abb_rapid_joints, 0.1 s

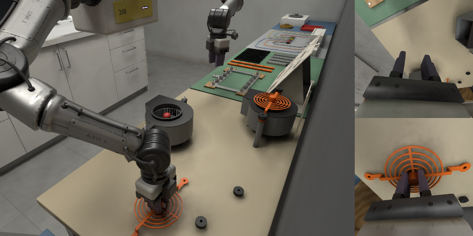R joints 52 59 -85 88 70 -62 34, 466 -408 38, -1 0 -100, 1 100 0, 21. L joints 74 54 -99 135 -112 82 141, 340 206 205, 0 0 -100, 84 -54 0, 38. Torso joints 501. Base. Camera 711 -693 535, -45 71 -54, 85 53 -1
T_ROB_R: MoveAbsJ [51.9,58.6,-85.1,87.5,70.3,-62.3,33.7], vmax, fine, tool0;
T_ROB_R: g_MoveTo 21.3;
T_ROB_L: MoveAbsJ [74.1,54.2,-98.9,134.9,-112.1,81.5,140.6], vmax, fine, tool0;
T_ROB_L: g_MoveTo 37.8;
Set_torso [501.1];
Set_base [0.0,0.0,0.0];

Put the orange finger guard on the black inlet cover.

T_ROB_R: MoveAbsJ [53.8,61.0,-83.9,91.8,71.1,-65.7,34.7], vmax, fine, tool0;
T_ROB_R: g_MoveTo 0.0;
Set_base [0.0,-0.1,0.0];
